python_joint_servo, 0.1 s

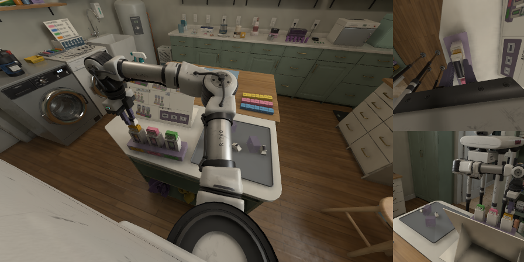R joints -9 108 -86 92 -72 94 6, 530 446 181, 1 -1 -100, 99 10 1, 23. Torso joints 633. Base. Camera 244 29 563, 63 24 -74, 36 -93 0
arm.servo_j([-0.163, 1.893, -1.494, 1.597, -1.254, 1.643, 0.107])
arm.gripper.move(0.023)
torso.move(0.633)
base.move(0.000, 0.000, 0.000)

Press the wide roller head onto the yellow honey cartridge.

arm.servo_j([-0.161, 1.890, -1.496, 1.600, -1.256, 1.639, 0.108])
arm.gripper.move(0.012)
